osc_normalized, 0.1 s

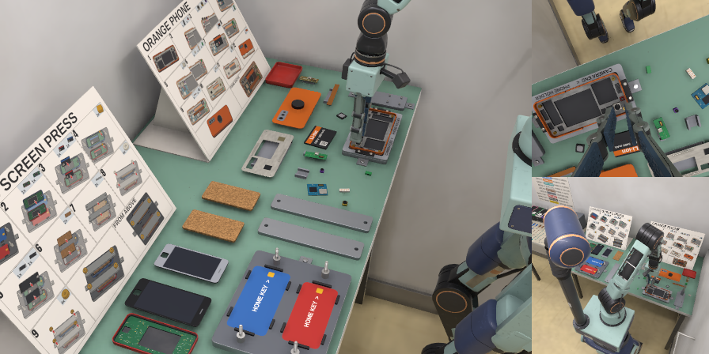R 414 -105 57, 1 0 -100, 10 99 0, 18. Base. Camera 233 1107 933, 24 -73 -64, -95 -33 2

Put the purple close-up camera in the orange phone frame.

[0.042, 0.068, 0.023, -0.005, -0.003, -0.233, 0.74, 0.000, 0.000, 0.000]
